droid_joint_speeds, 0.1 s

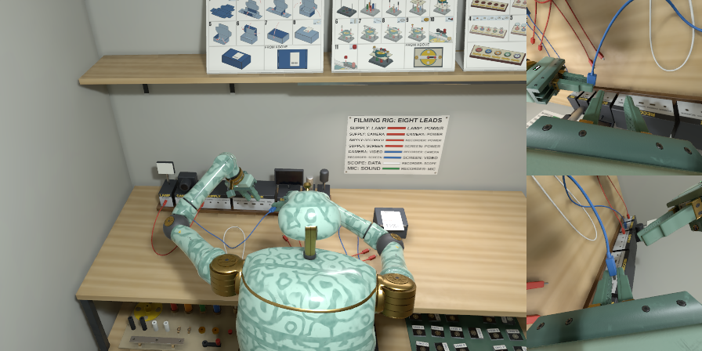R joints 86 6 -70 81 81 -42 98, 608 186 142, 31 87 -39, 15 36 92, 11. L joints 96 55 -55 93 132 -112 58, 595 275 190, 24 -40 -89, 31 90 -32, 36. Torso joints 188. Base. Camera -769 -91 1262, 80 19 -57, 20 -98 -4

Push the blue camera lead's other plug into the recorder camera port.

[0.00, 0.00, 0.00, 0.01, -0.01, 0.00, 0.02, 1.00, -0.06, -0.09, 0.00, 0.28, -0.03, 0.21, 0.13, 0.68, 0.000, 0.000, 0.000, 0.00]
